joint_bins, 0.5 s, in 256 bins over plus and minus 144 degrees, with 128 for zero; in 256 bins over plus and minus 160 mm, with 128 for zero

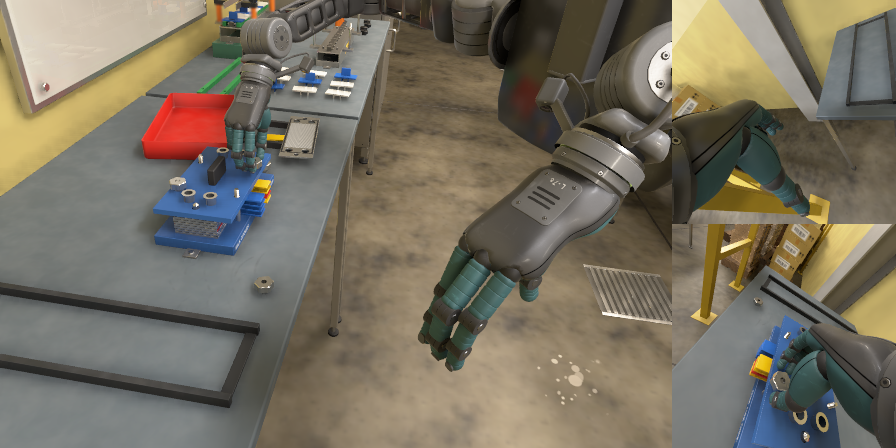R joints 70 93 -79 119 98 -47 -19, 446 -366 90, -1 1 -100, 77 64 0, 35, tips 15 22 124, 24 72 126, 6 72 125, -10 40 65. L joints 59 56 -39 126 57 -98 51, 496 235 229, 0 0 -100, -100 0 0, 96, tips 15 12 123, 21 -106 124, 4 -106 125, -12 -107 122. Torso joints 262. Base. Camera 792 433 533, -46 -69 -56, -85 53 5

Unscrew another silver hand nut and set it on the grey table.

126 128 129 138 93 118 188 92 128 128 128 128 128 128 128 128 128 128 128 128 128 128 128 128 128 128 128 255 128 128 128 128 128 128 128 128 128 128 128 128 128 128 128 128
